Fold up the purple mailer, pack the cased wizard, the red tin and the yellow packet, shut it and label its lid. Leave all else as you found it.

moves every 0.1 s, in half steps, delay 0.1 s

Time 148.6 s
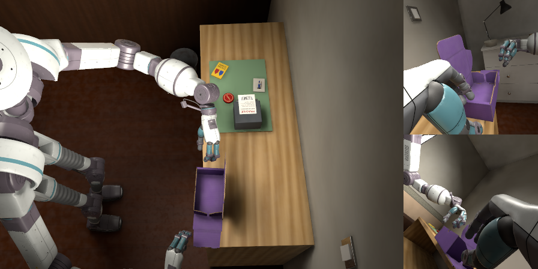C565 R468884308539544581505411546020t521538653i530577655m506578654e346872284 L491869396480591464460526588044t521474654i529410655m506411654e407844507

R487594492527504494500t500505500i500495500m500495500e526522543 L505494477519526479500t500499500i500501500m500501500
R492568499518502496500t500504500i500495500m500495500e522514529 L505494477517526477500t500495499i500501500m500501499
Rt500504500i500494500m500495500e510504513 L503494477517526479500t499503501i500497501m500500501
R500504502500500500500t500505500i500494500m500495500 L505494475519524479500t500501500
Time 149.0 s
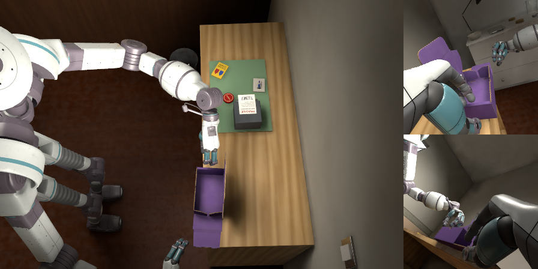C565 R466898306542529586502405531009t522543653i530572655m506573654e350875290 L492868393487597477477519595035t522470653i529414654m506413654e413841503

Rt500505500i500494500m500495500 L508496473519524477500t500497500i500503500m500502500
Rt500505500m500495500 L513508466519524477500t500500501i501500500m501500500
Rt500505500 L519514463517524479500t500499500i500501500m500502500
Rt500506498i500495498m500498499 L520526467516520484500m500501500
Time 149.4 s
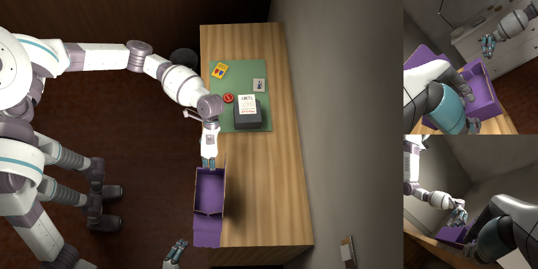C565 R465899307542529586502405531000t522548653i530565655m506566655e350875290 L494868388500600491496509600033t522468653i530415654m506415654e421836498

Rt501513495i500491496m500496498 L513540476511514488500t500494499i500504500m500502500e518494471
Rt501513495m500496498 L508556487505508493500t500499500i500501500e504506483
Rt501508498i499494498m500498500 L501562496t500498500i500501500
Rt500502500i499497499m500501501 L498546500t500501500
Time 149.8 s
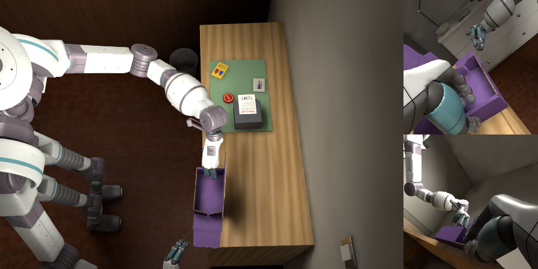C565 R466899307542529586502405531000t521552652i530565655m506563653e350875290 L498876383508600499507500600029t522466653i530417654m506416654e425835491

Rt500501499i500498499
Rt500501499
Rt500502499
hold
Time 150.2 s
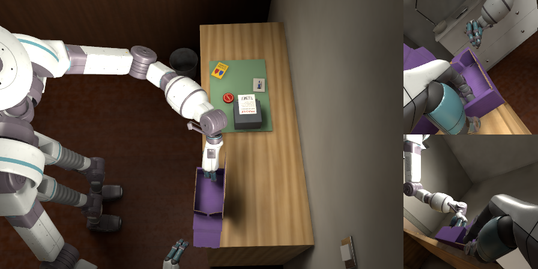C565 R466899307542529586502405531000t521550653i530565655m506563654e350875290 L498881383508600499508500600030t522467653i530417654m506417654e424837491

L498514498t500498500i500503500m500503500
L495538493t500499500i500501500m500501500
L492546489t500493499i500504499m500503499
L495528493t500499500i500502500m500502500
